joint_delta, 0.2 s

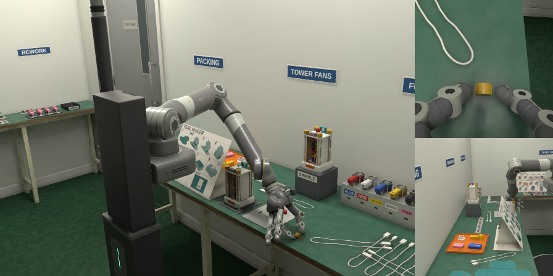R joints -24 82 -48 119 131 13 53, 425 -341 24, 1 -64 -76, -100 -1 0, 29, tips 0 -27 176, 30 124 157, 0 25 178, -30 124 157. Torso joints 865. Base. Camera -709 -1259 881, 59 75 -31, 78 -63 -4

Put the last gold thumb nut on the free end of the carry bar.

R500501500500500501500500t500500500i500499501m500500500r500500500 B500500500
